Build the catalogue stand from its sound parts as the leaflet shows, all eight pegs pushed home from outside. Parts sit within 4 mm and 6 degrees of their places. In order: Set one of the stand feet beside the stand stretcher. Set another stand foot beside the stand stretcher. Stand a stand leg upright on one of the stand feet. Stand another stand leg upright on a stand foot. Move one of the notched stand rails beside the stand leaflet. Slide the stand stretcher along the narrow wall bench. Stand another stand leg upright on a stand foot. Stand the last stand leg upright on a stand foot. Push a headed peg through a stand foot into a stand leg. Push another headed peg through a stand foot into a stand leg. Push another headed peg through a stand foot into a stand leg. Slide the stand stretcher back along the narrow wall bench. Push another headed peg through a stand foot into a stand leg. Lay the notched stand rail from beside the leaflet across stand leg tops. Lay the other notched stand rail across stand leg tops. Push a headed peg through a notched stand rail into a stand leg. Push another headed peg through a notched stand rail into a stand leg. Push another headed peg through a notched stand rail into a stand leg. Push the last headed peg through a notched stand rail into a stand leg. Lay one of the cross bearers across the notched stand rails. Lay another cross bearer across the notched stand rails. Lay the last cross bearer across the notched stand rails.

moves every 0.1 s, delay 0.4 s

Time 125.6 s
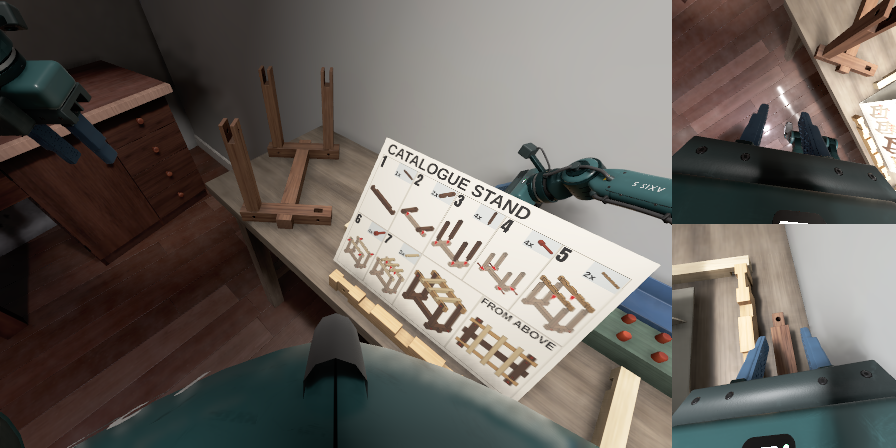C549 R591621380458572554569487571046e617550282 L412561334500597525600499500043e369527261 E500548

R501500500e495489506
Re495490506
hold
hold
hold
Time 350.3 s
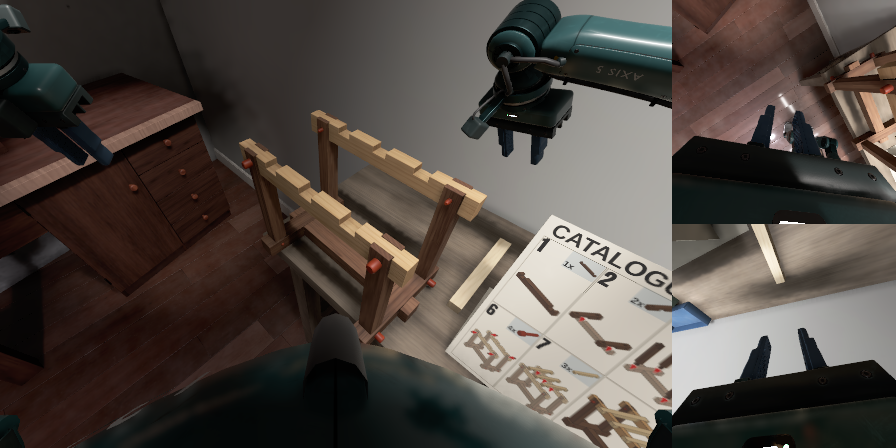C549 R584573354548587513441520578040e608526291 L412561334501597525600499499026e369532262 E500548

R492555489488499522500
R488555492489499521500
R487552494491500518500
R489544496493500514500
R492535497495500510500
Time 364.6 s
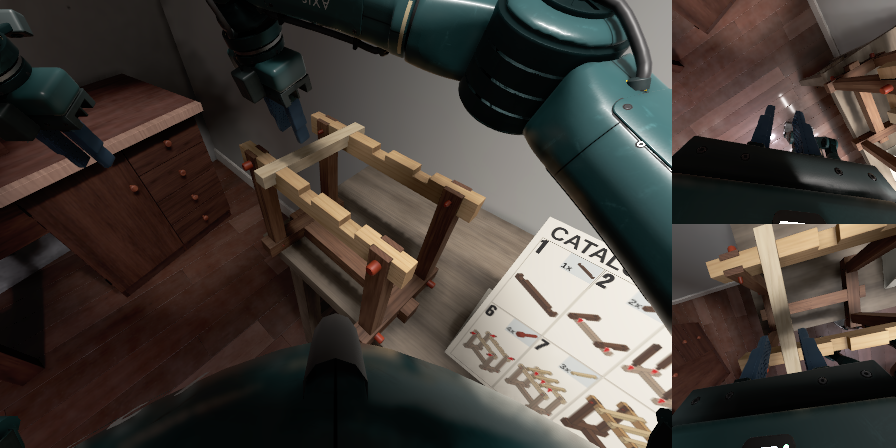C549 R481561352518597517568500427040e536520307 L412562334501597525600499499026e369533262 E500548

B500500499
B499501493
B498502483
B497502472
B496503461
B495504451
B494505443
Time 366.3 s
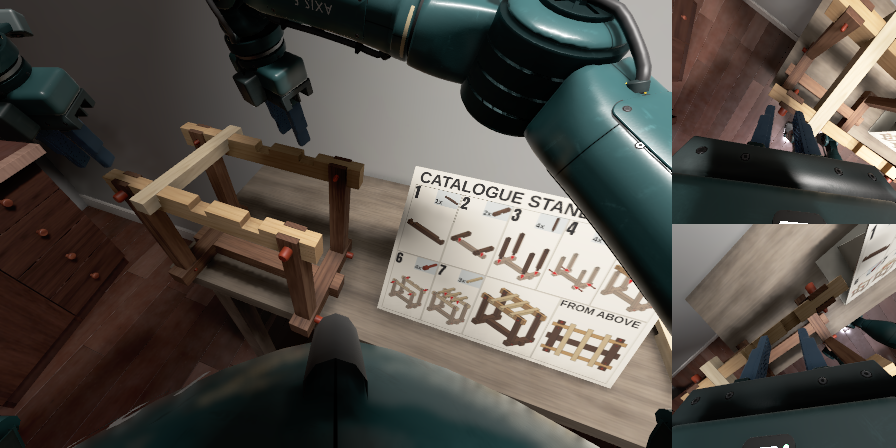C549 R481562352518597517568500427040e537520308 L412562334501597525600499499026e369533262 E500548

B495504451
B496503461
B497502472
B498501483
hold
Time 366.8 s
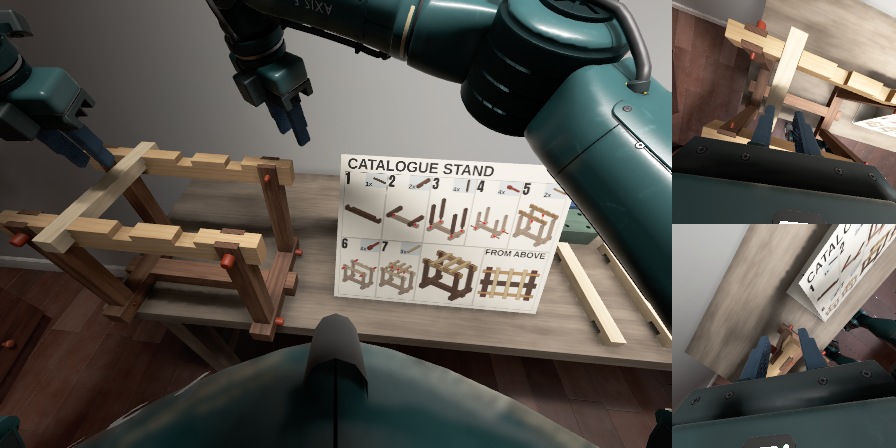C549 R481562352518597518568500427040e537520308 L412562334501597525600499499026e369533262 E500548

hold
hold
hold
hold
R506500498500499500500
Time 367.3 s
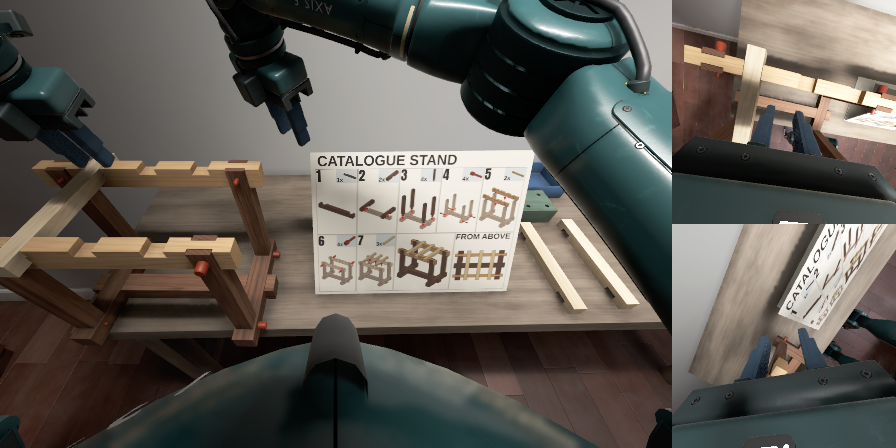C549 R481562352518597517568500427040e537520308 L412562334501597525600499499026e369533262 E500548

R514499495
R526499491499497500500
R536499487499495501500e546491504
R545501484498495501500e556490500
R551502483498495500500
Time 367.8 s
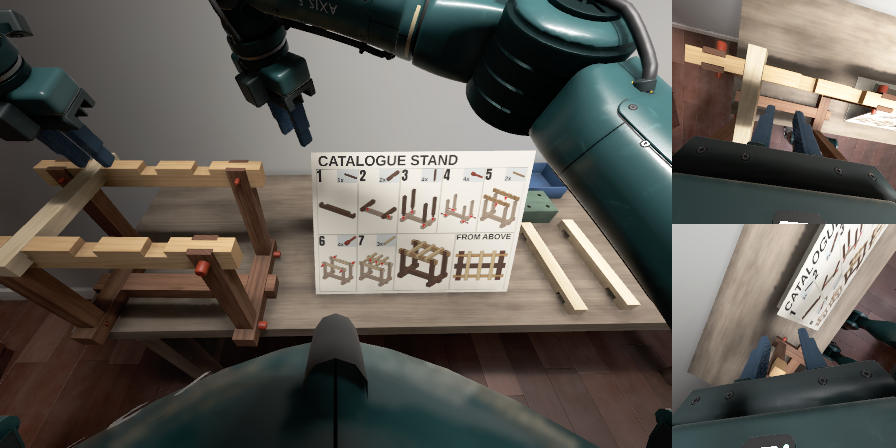C549 R483561351518597518569500427040e538520308 L412562334501597525600499499026e369533262 E500548

R553505484498494500500
R554508484498493501500
R554511485498493501500
R554512487498494500500
R552514488498494500500
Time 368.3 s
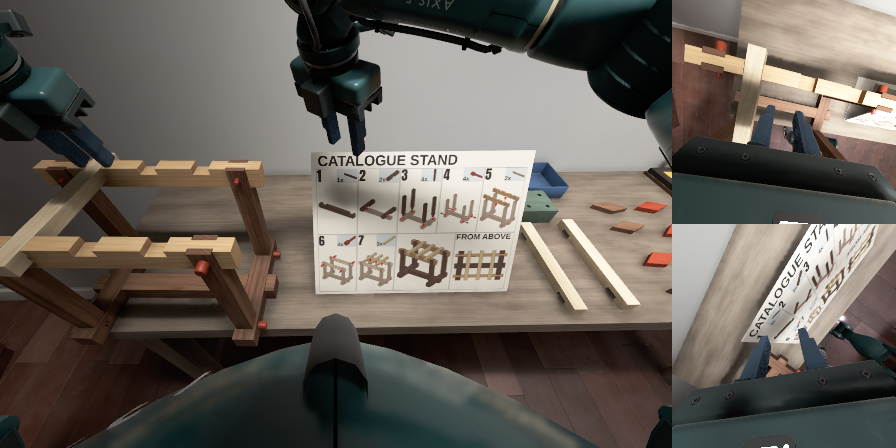C549 R506561344516597519575500434040e564517309 L412562334501597525600499499026e369533262 E500548

R551516489498494500500
R552517491498494500500
R551517492497493501500
R551518493497493501500
R553519493498493500500
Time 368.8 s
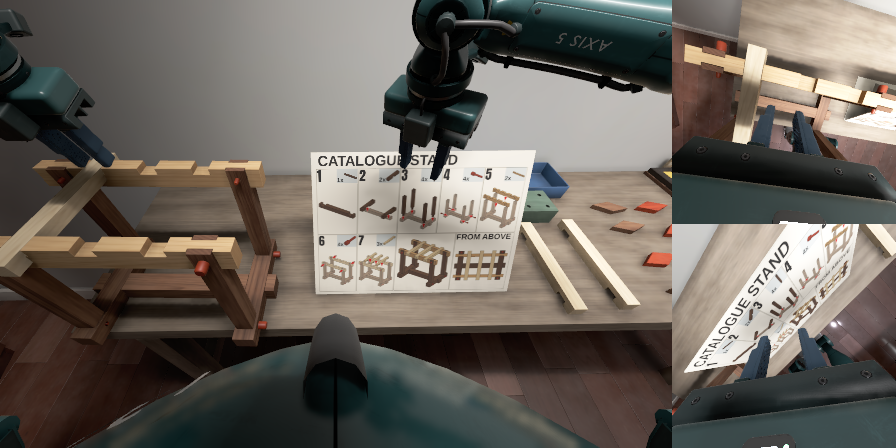C549 R532567338512597519582500443040e594523300 L412562334501597525600499499026e369533262 E500548

R554520494498493501500
R553519495497493501500
R553519496498492501500
R552520497498492501500
R552520499499492500500
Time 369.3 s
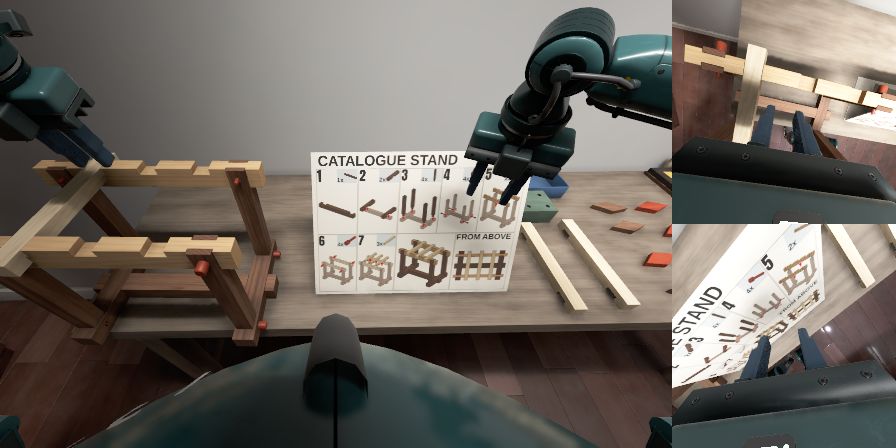C549 R563578333509598516589499455040e617531282 L412562334501597525600499499026e369533262 E500548

R551521501499492500500
R551522502500492501500
R552522502500492501500
R552523503501492500500
R551523505502492500500
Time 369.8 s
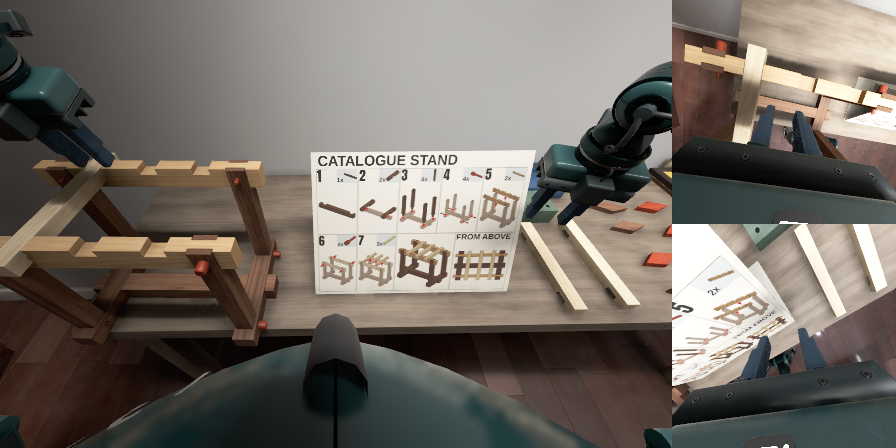C549 R592589332505599513595500469040e629537262 L412562334501597525600499499026e369533262 E500548

R550524506503492500500
R549525507503493499500
R547526507504493499500
R544526507505492499500
R541527506505493499500
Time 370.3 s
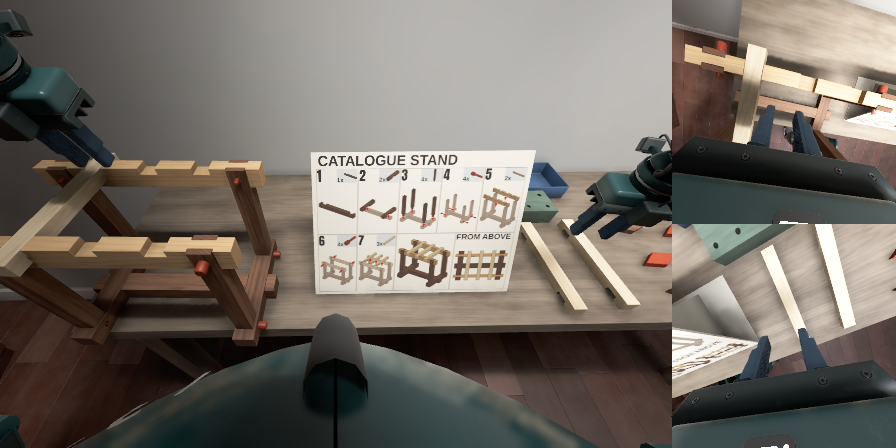C549 R620601334501599515599502483040e632540252 L412562334501597525600499499026e369533262 E500548

R535528505505494499500e498504510
R527527504505495499500
R518521504504496499500
R509515501
R502509501501499499500
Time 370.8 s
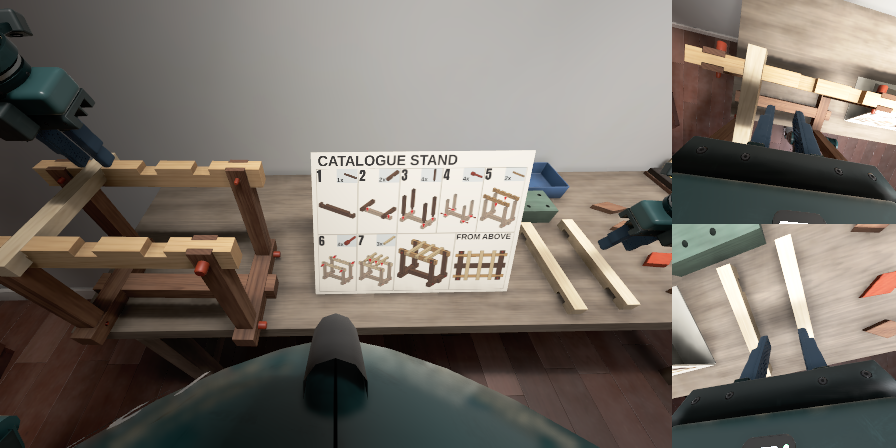C549 R644616337499598522600502497040e631543253 L412562334501597526600499499026e369533262 E500548

hold
hold
R500500500
hold
hold
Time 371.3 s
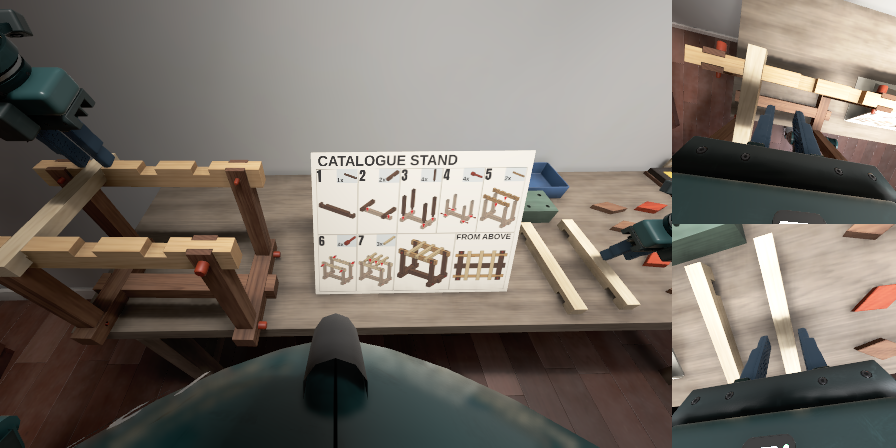C549 R651625339499596526600501502040e630546257 L412562334501597525600499499026e369533262 E500548

hold
R500504500
R500510500
R500516500
R500519499
R500519499
R500517500
R499513501
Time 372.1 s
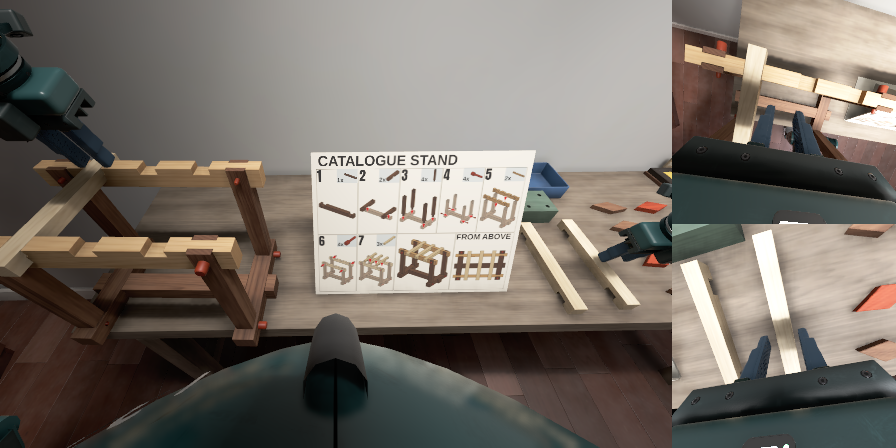C549 R651627339499596526600501502040e630546258 L412562334501597525600499499026e369533262 E500548

R500508500
hold
R500501500
hold
hold
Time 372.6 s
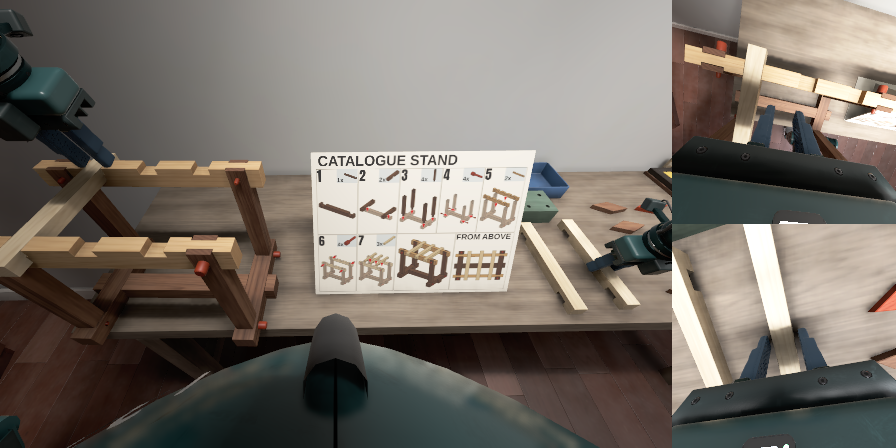C549 R651637338499596526600501502040e628550261 L412562334501597525600499499026e369533262 E500548

hold
R500500500500500500460
hold
hold
hold
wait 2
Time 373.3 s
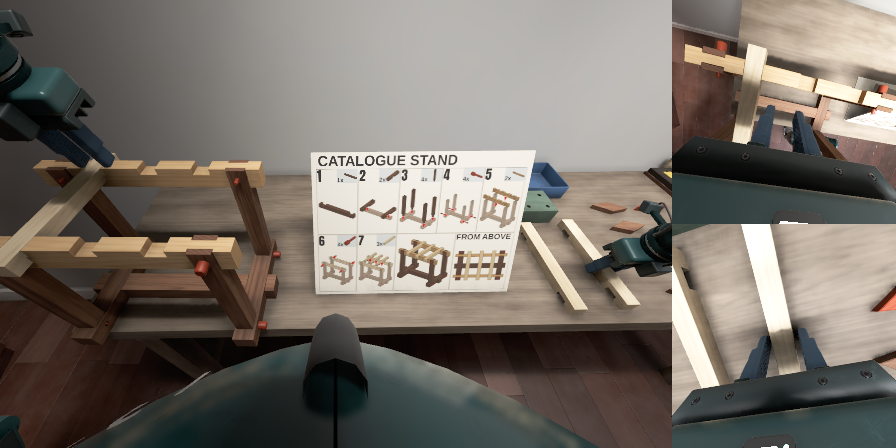C549 R651638338499596526600501502037e628550261 L412562334501597525600499499026e369533262 E500548

R500498500
R500496500
R500490500
R500483500
R501474500
R502467500
R502463500501501500500
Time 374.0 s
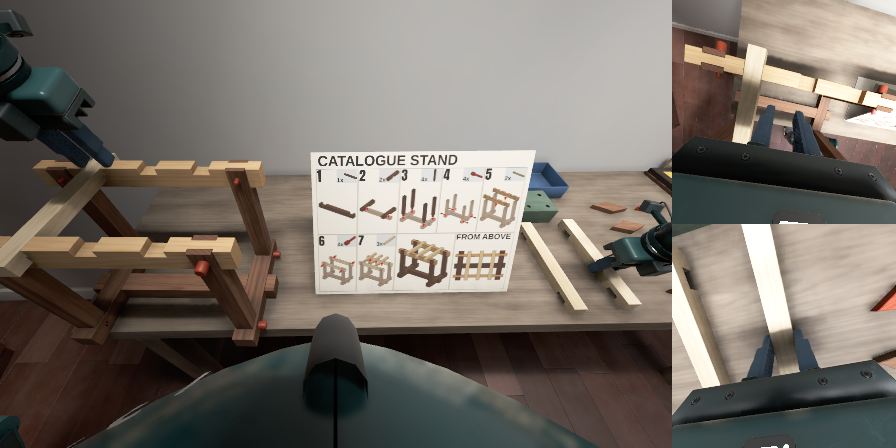C549 R651637338499597526600501502028e628550261 L412562334501597525600499499026e369533262 E500548

R502461501
R501465501
R499471500
R498479499
R498486499499499500500
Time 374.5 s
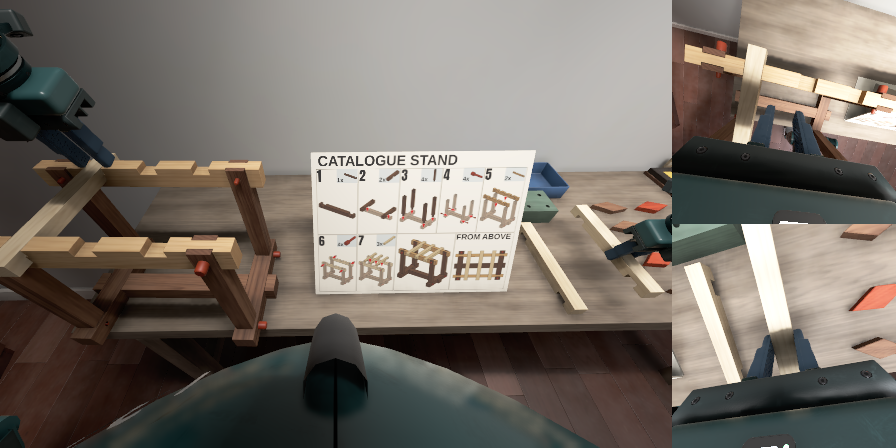C549 R651624338499596526600501502028e631545255 L412562334501597525600499499026e369533262 E500548

R498493499
hold
R500500500
hold
hold
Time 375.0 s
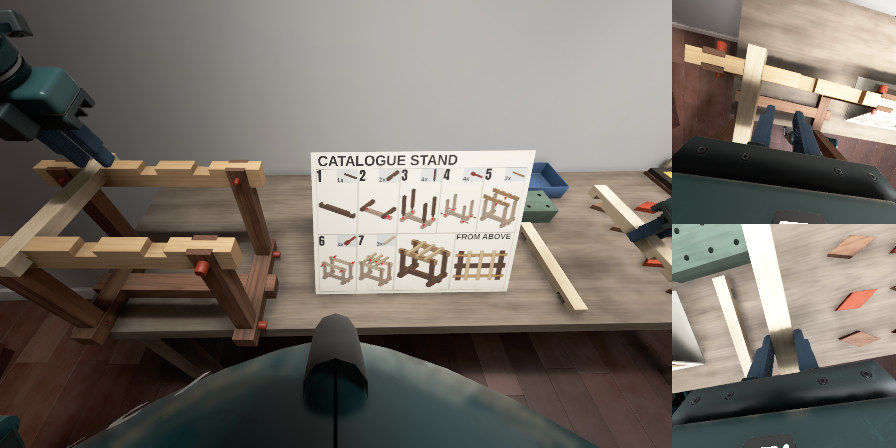C549 R651608338499596527600500502028e632542252 L412562334501597525600499499026e369533262 E500548

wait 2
B500503500
B501509501
B502516501
B503522501
B503526501
B504530501
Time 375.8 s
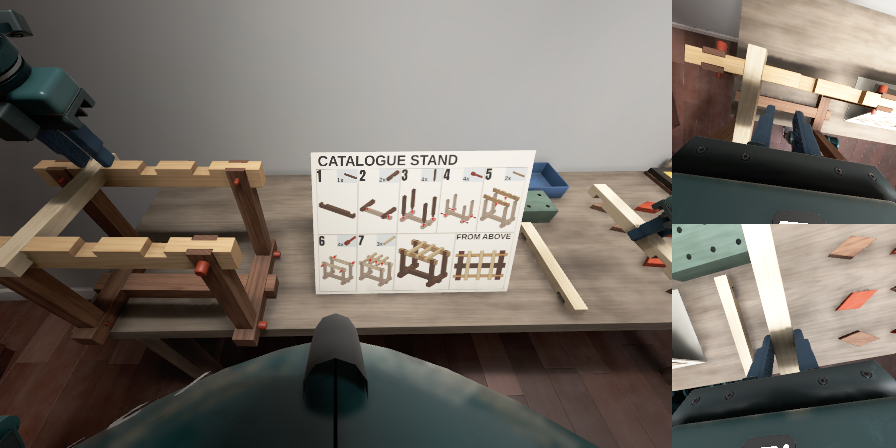C549 R651608338499596526600500502028e631542252 L412562334501597525600499499026e369533262 E500548

B504533501
B504534501
B504534501
B504534501
B504532501
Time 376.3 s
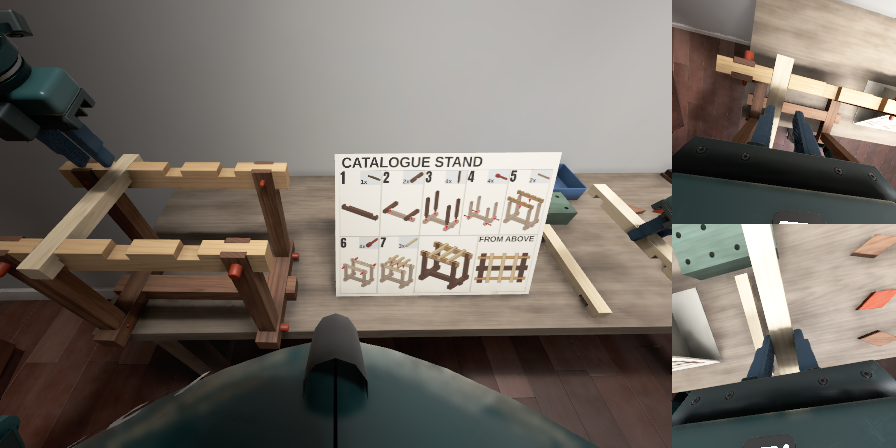C549 R651608338499596526600500502028e630542252 L412562334501597525600499499026e367533262 E500548

B503528501
B503524501
B502519501
B502513501
B501507501
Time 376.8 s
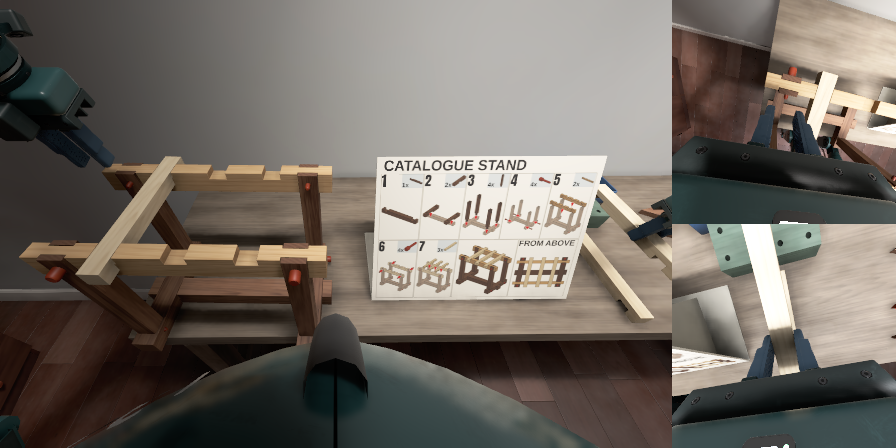C549 R651607338499596526600500502028e632542252 L412562334501597525600499499026e370533262 E500548

hold
hold
hold
hold
hold
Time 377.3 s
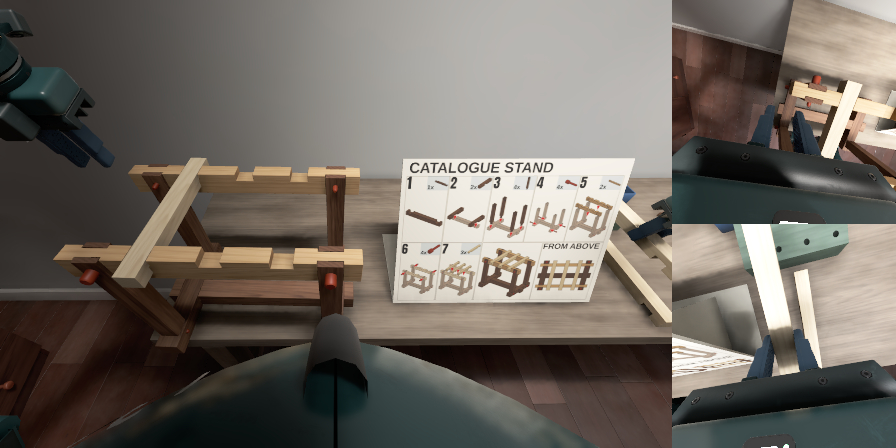C549 R651607338499596526600500502028e632542252 L412562334501597525600499499026e370533262 E500548

R501493501
R501484502501501500500
R501471503501503499500
R500459504501503499500
R497451505502504499500
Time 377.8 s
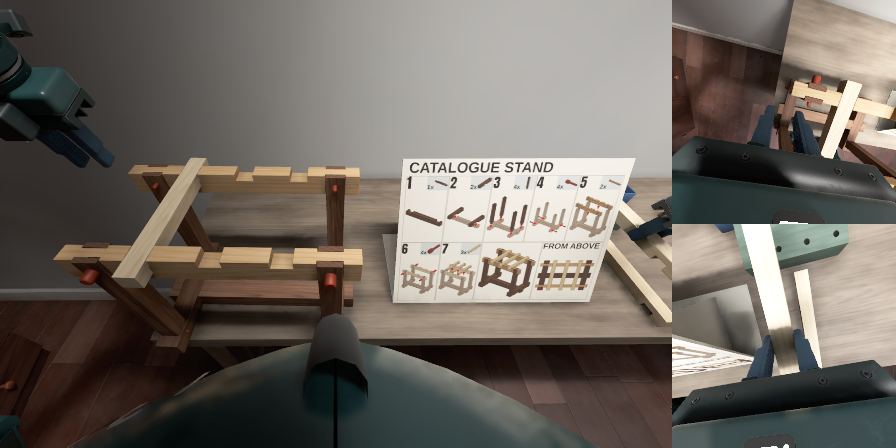C549 R651607338499597526600500502028e632542252 L412562334501597525600499499026e369533262 E500548

R493447505502505499500
R486447503502505499500
R478449502502504499500
R470455499501504499500
R462460498501504499500
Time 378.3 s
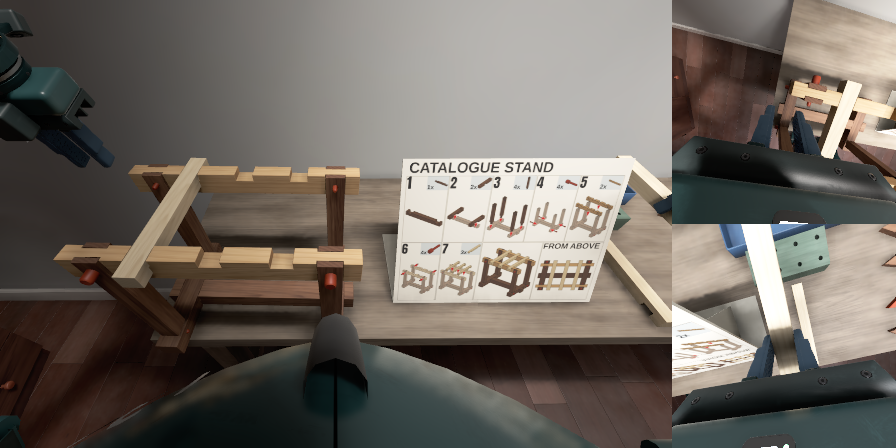C549 R651587340503596529600499496028e632539251 L412562334501597525600499499026e369533262 E500548

R456468496501503500500
R451474494501502501500
R447480493500501502500
R445485492500500503500e497493508
R443490492499499504500e498493507
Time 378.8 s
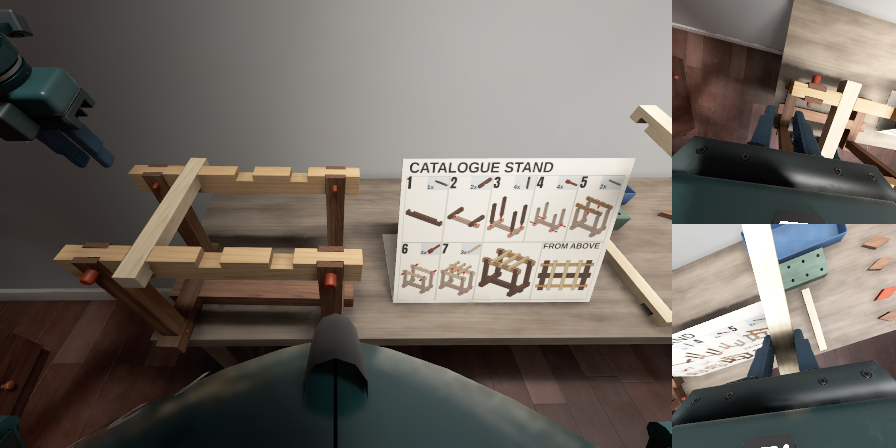C549 R635562339508595531599496488028e632536251 L412562334501597525600499499026e369533262 E500548

R443493491499499505500
R442497492499499505500
R441499491499498505500
R440500491498497506500
R441500491498497506500
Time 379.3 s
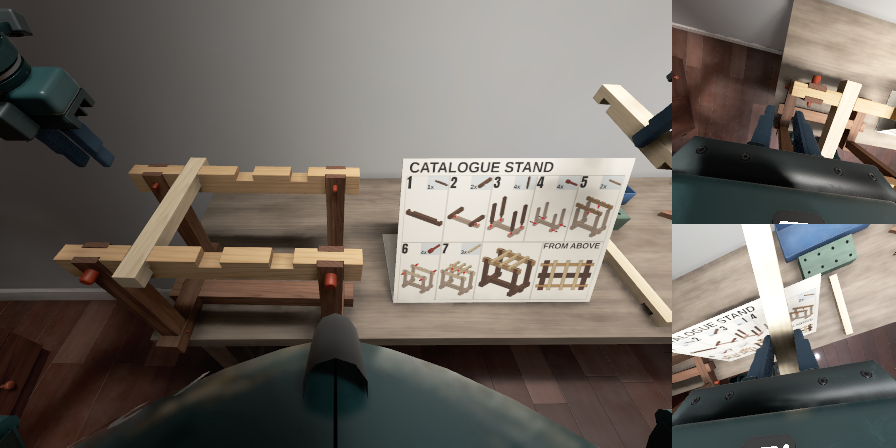C549 R607553335505595532599500486028e631533254 L412562334501597525600499499026e369533262 E500548

R440501491498497506500e489492524
R439502491498497506500e487491526
R440502492499497506500e484492528
R442502492499497506500e480492530
R442500492499498505500e478491531
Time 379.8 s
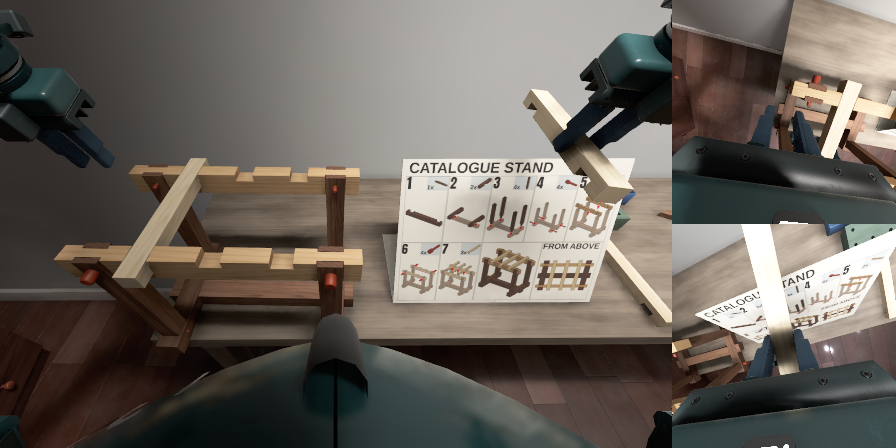C549 R578553330496595530599508489028e628531264 L412562334501597525600499499026e369533262 E500548

R442499493499498505500
R444499493499498504500
R445498494499498503500
R446497494500498503500
R446497494
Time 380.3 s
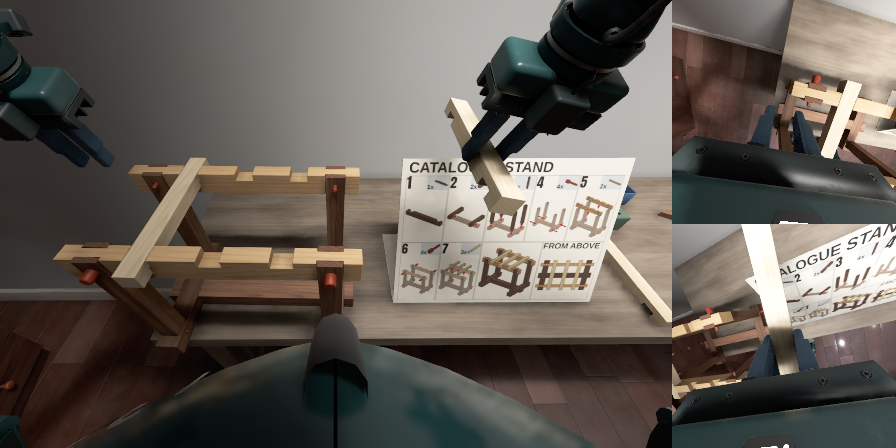C549 R543553325484595527598518494028e618526280 L412562334501597525600499499026e369533262 E500548

R446497494e458484524
R447499493
R446501493
R446503493
R445505493501500500500
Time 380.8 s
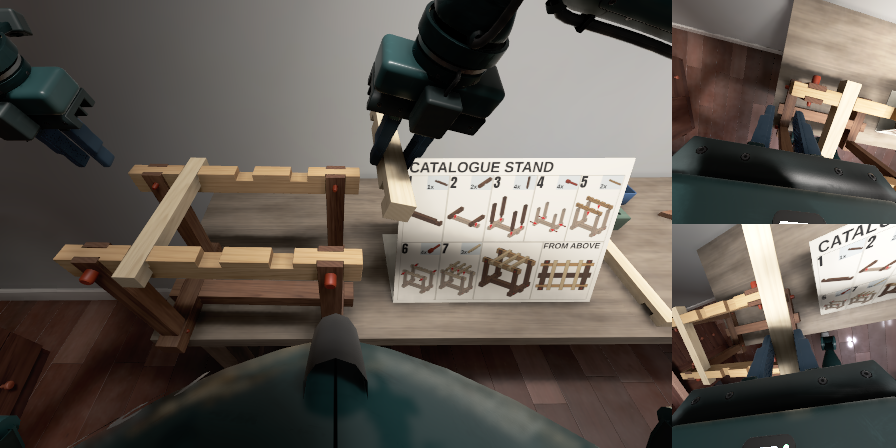C549 R512552322479595525597523497028e599520297 L412562334501597525600499499026e369533262 E500548

R445508492
R447511491502500499500
R451514492
R460515493501501500500
R472515495
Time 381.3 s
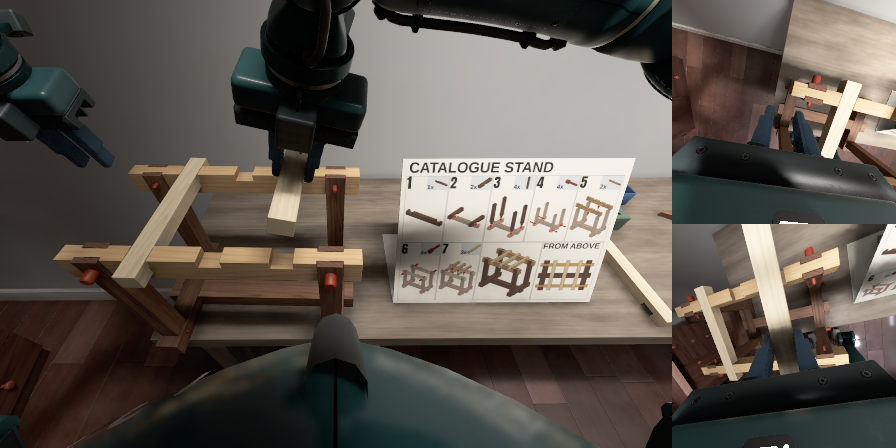C549 R485554318479595525597522497028e571514307 L412562334501597525600499499026e369533262 E500548

R485513498501500500500
R494512499
R498508500
R499504500
R500502500
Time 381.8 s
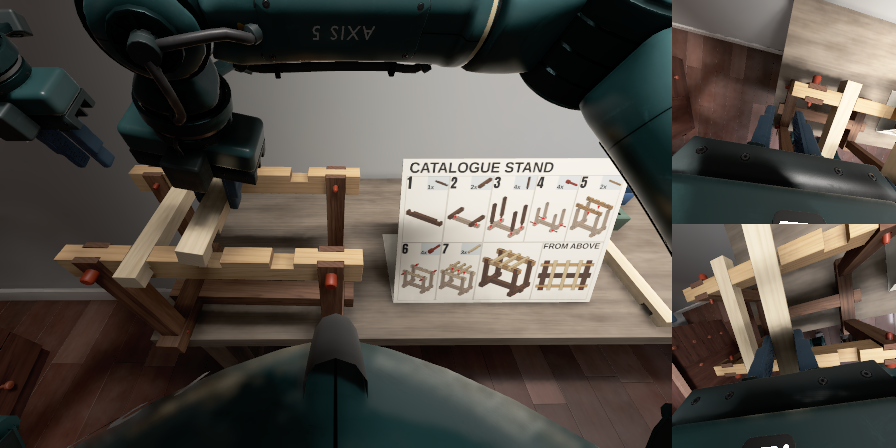C549 R461562314481595526598521496028e547515308 L412562334501597525600499499026e369533262 E500548

hold
hold
hold
hold
R501503500
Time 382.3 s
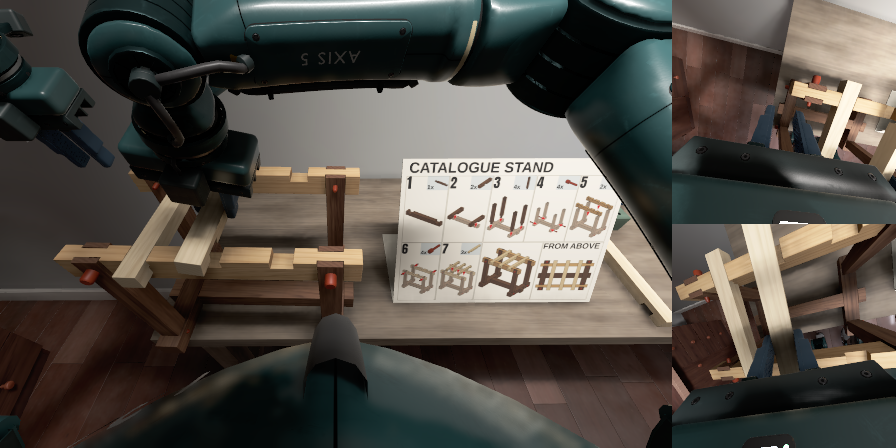C549 R460565313481594527598521496028e545516308 L412562334501597525600499499026e369533262 E500548

R501506501
R501507501
R500506500499500500500
R501504499
R502501499
R503500500
hold
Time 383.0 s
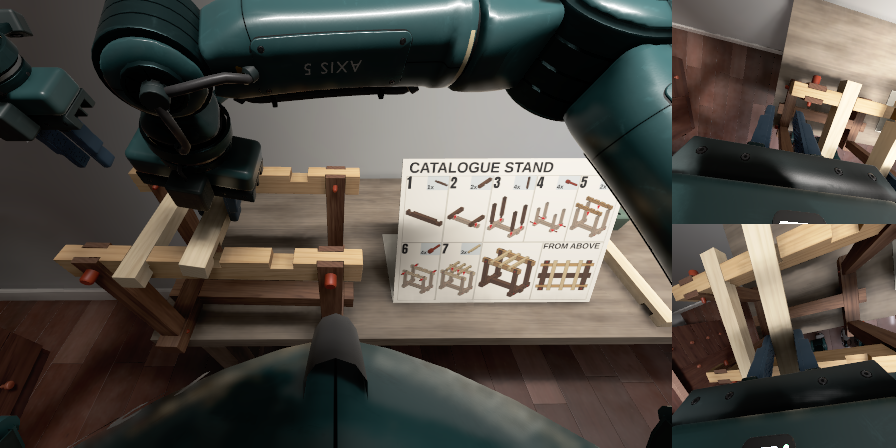C549 R460567314481594527598521496028e545517308 L412562334501597525600499499026e369533262 E500548

R502500501
R502500503
R501500503
R501500503
R500500500
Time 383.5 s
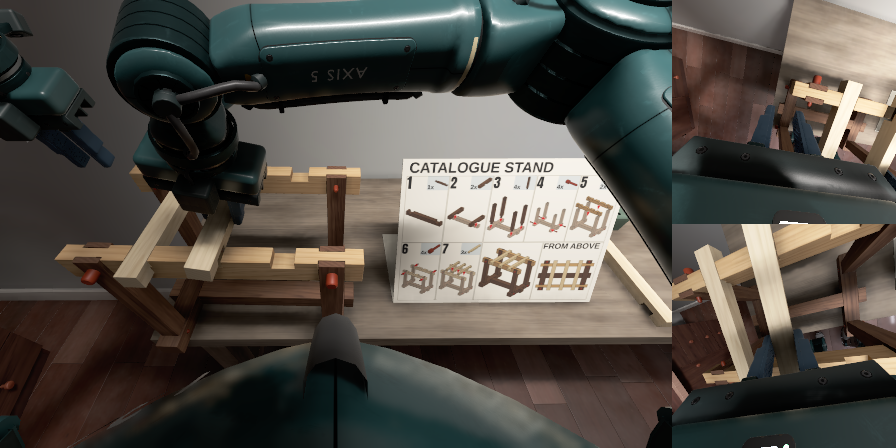C549 R461568314480595526598521496028e546518309 L412562334501597525600499499026e369533262 E500548

hold
R499500497
R499500497501500499500
R500502499500500493500
R500504500499501486500
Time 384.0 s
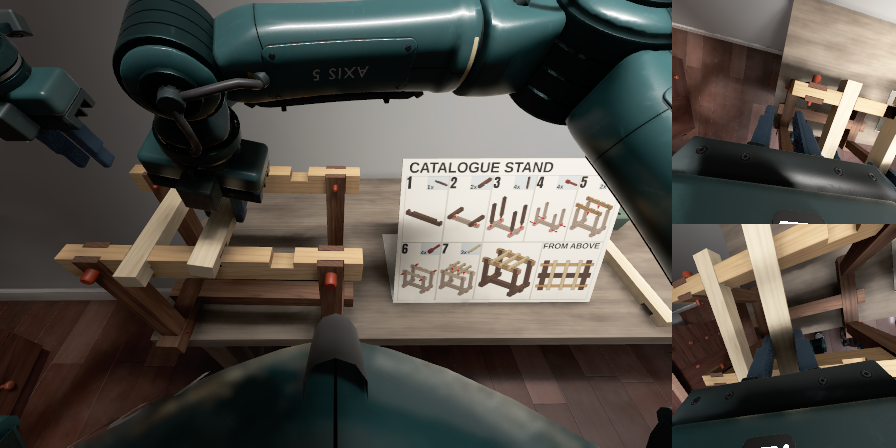C549 R461569315481595526598521496028e547518309 L412562334501597525600499499026e369533262 E500548

R499505500499501482500
R499504500500500481500
R500502500500500482500
R500502500500500483500
R499501500500500490500
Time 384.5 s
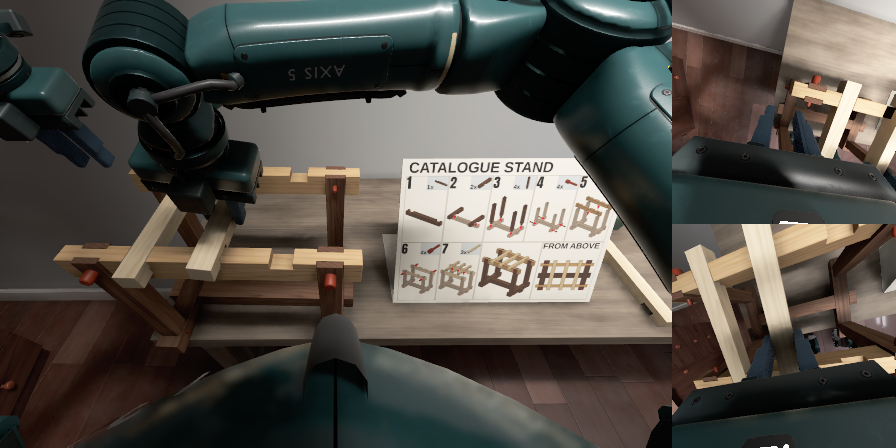C549 R461570314491596526599510495028e541517308 L412562334501597525600499499026e369533262 E500548

R497500500500500497500
R497500501500499500500
R498500501500499501500
R498501501501500508500
R499502501501500514500
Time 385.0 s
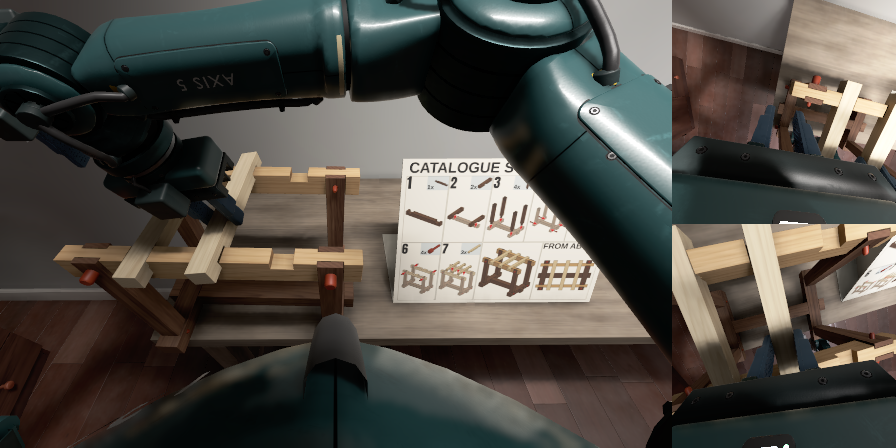C549 R461572314521595525598480495028e525516302 L412562334501597525600499499026e369533262 E500548

R501504500500500514500
R501506500500500511500
R500507500
R501506500500500501500
hold
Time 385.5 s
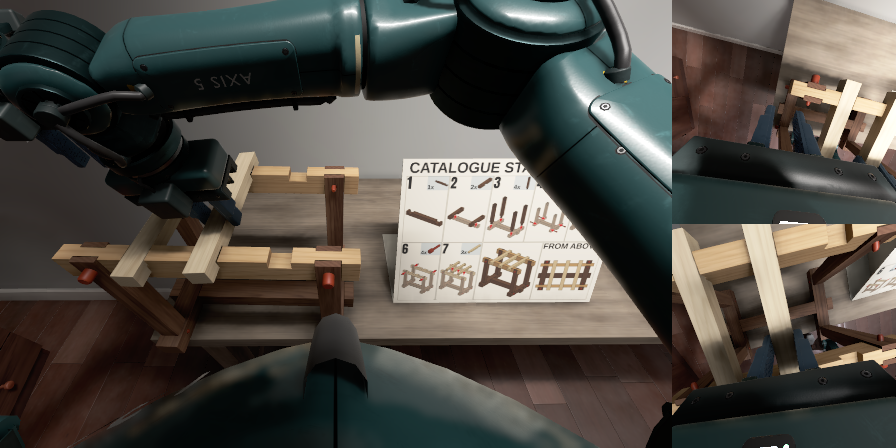C549 R460572314510596526599490496028e529516304 L412562334501597525600499499026e369533262 E500548

hold
hold
R500501500500500500512
hold
hold
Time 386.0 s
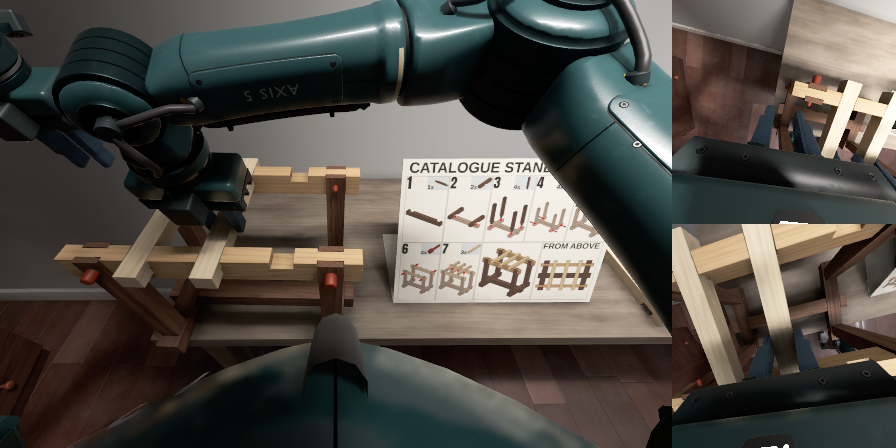C549 R460575314501597526600500496028e535518306 L412562334501597525600499499026e369533262 E500548

hold
R500498500
R500495499
R500489497
R501481495
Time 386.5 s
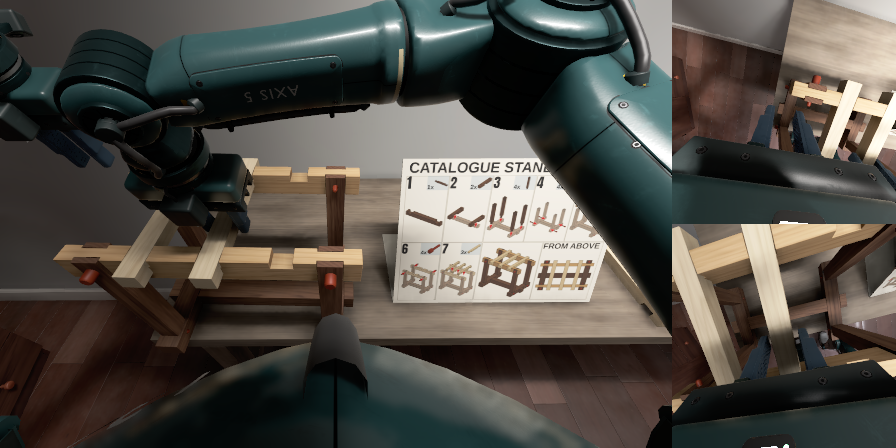C549 R460575314501597526600500496040e535518306 L412562334501597525600499499026e369533262 E500548

R506476494499500500500
R514474493
R525477494498501501500
R538483496497502501500
R548490499497502501500
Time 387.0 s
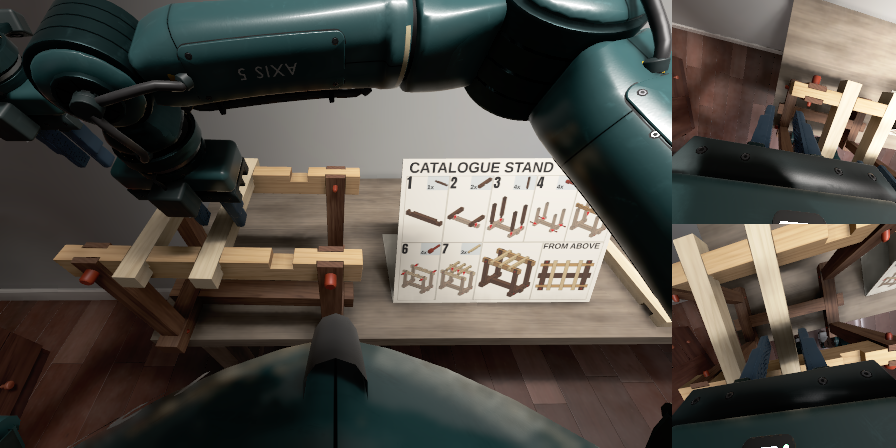C549 R460569313501597526600500496040e535516306 L412562334501597525600499499026e369533262 E500548

R553496501497502501500
R555500502497502501500
R555503503496502501500
R555505504496502501500
R555507505497502501500
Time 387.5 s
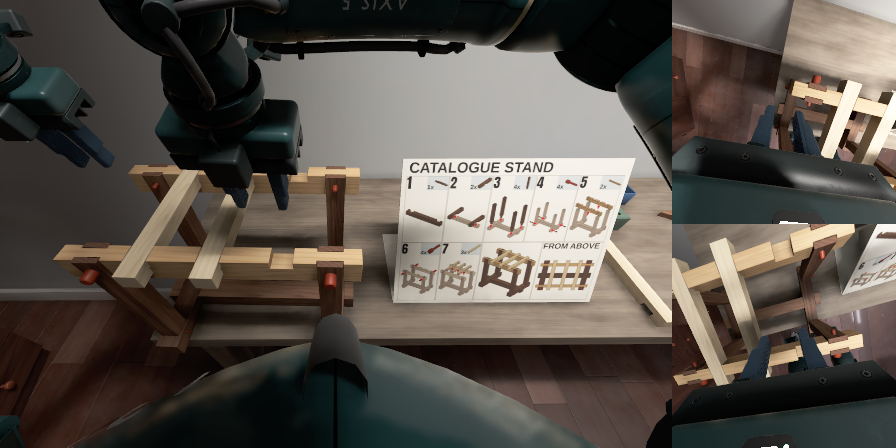C549 R479559311499597522600502494040e551511307 L412562334501597525600499499026e369533262 E500548

R555508505497501500500
R555509506496501500500
R555510506496501501500
R555511506497500501500
R554510506497500501500
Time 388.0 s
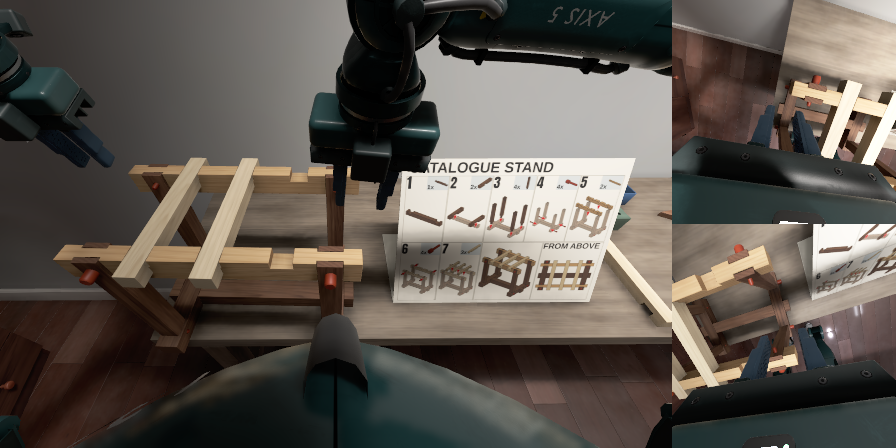C549 R509561313497598517599504490040e583516304 L412562334501597525600499499026e369533262 E500548

R554510506497500501500e540513463
R553511506496499501500
R553510505496499501500
R541508504497500501500
R520504502
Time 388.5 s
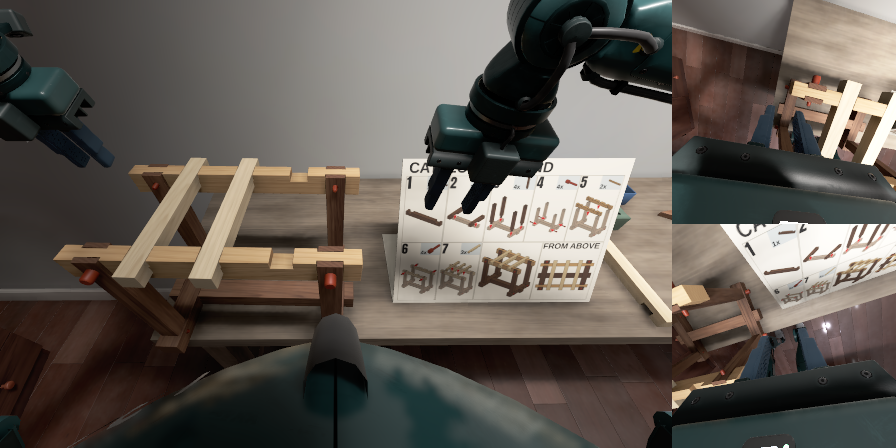C549 R539567317495599511599506489040e610526289 L412562334501597525600499499026e369533262 E500548

hold
hold
hold
R522504502498499500500
R545508504496498501500
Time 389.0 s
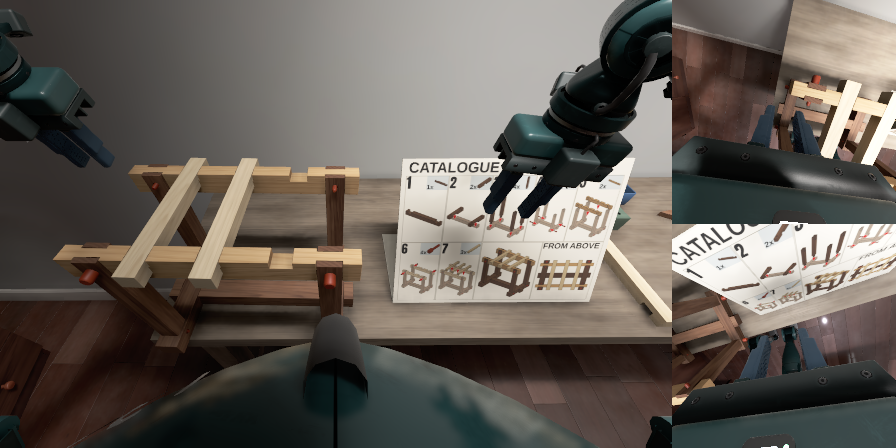C549 R559571319493600506599507490040e623532273 L412562334501597525600499499026e369533262 E500548

R554511505496498502500
R554511504496498502500
R553511504496498501500
R551511504497498501500
R551512504497498501500
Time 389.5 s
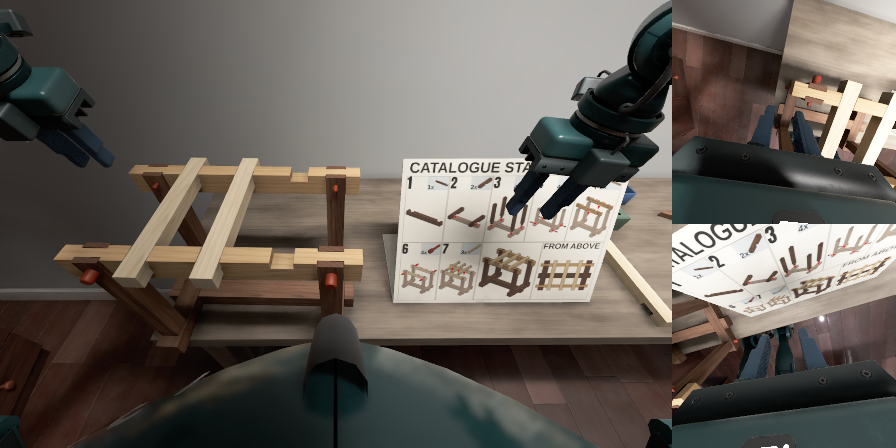C549 R569572320493600503599507491040e626534267 L412562334501597525600499499026e369533262 E500548

R551513504498498500500
R549514504499498500500
R549515504500498500500
R549517504502498499500
R548519505503498498500
